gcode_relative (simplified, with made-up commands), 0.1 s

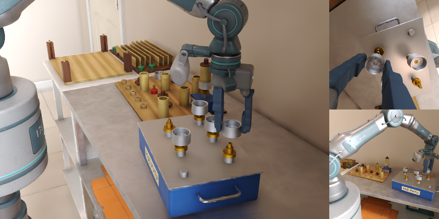R 664 -301 172, 1 0 -100, -91 42 -1, 45. Base. Camera 456 -1042 572, 9 90 -43, 99 -10 -1

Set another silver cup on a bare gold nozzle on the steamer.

G91 G1 X-2.5 Y-5.6 Z-1.9 A0.0 B0.0 C0.0 S35.3
